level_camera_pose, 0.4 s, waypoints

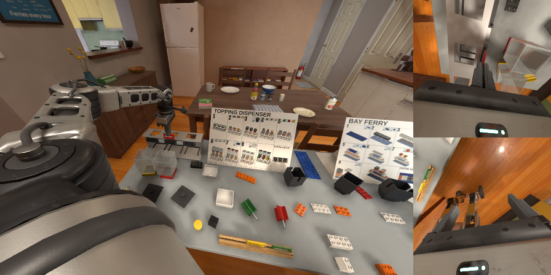R 347 321 -108, 0 100 0, 71 0 -71, 110. L -196 417 570, -7 100 1, -16 0 -99, 2. Base. Head 45 38. Camera 581, 0 61 79, 100 0 0
R587580223500600500571500429110 L451604393493600501484500401002 B500500500 E500500

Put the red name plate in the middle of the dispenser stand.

L451606392491600501484499401000
